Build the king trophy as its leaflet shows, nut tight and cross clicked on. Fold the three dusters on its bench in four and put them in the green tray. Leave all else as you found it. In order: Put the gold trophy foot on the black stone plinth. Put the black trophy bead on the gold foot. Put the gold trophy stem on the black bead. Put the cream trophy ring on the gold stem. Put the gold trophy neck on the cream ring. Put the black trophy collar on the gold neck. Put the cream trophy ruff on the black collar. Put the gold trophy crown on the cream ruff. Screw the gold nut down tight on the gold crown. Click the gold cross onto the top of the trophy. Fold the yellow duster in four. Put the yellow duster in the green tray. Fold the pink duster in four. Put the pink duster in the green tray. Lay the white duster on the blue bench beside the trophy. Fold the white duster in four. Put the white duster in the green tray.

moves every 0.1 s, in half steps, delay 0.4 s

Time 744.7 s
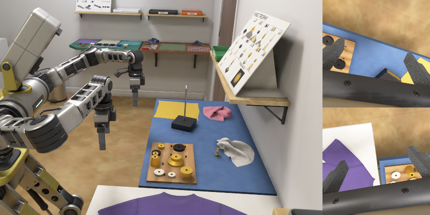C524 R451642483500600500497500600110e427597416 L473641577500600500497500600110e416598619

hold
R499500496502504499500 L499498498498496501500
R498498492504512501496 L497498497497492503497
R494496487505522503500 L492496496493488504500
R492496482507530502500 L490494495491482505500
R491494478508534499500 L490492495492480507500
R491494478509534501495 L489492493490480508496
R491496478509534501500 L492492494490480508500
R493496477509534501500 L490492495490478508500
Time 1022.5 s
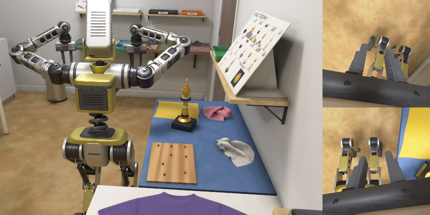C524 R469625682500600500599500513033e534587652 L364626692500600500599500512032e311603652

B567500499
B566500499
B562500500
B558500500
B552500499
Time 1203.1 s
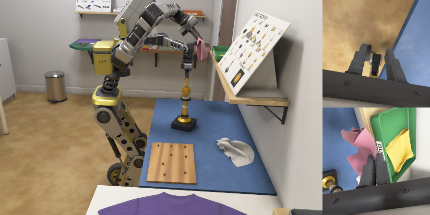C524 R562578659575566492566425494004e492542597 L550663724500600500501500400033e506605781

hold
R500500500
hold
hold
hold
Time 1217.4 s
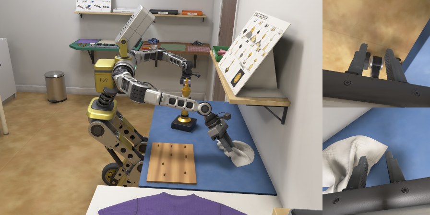C524 R586676522559575469453500412033e485621555 L550691724500600500501500400033e506632781

R500500500
hold
R502506499
R506518498
R508528499
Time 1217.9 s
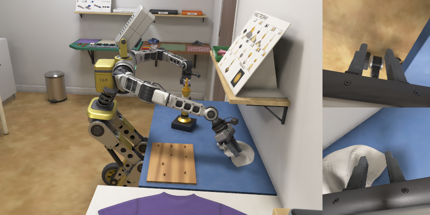C524 R590678520559574469453500412033e490623557 L550691724500600500501500400033e506632781

R510532499
R510532497
R510532499
R506528500
hold
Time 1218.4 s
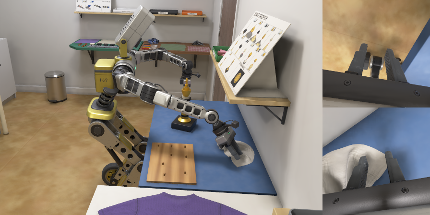C524 R592683520559574469453500412033e493625559 L550691724500600500501500400033e506632781

hold
hold
R500502500
hold
R500504500
R500506500
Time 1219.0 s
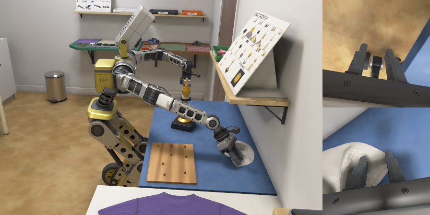C524 R594688520559574468453500412033e496628560 L550691724500600500501500400033e506632781

hold
hold
hold
R500508500501500502494
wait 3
R500508500500500500497
hold
R498506501501500502496
hold
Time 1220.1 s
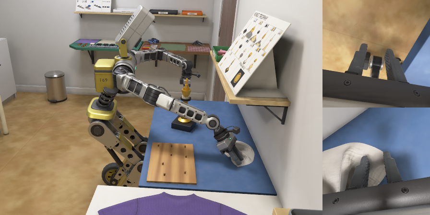C524 R594688520559574468453500412027e496628561 L550691724500600500501500400033e506632781

R500508500503500501496
hold
R501508502500500500497
hold
R498506501501500502496
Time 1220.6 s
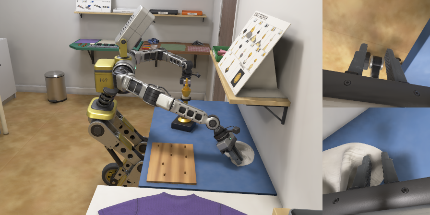C524 R594688520559574468453500412016e496628561 L550691724500600500501500400033e506632781

hold
R500508500501500502495
R501508502501500502495
hold
hold
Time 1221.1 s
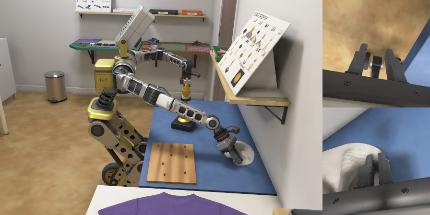C524 R594688520559574468453500412010e496628561 L550691724500600500501500400033e506632781

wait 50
R496494501
R490480501
R484462501
R478452503
R472452505
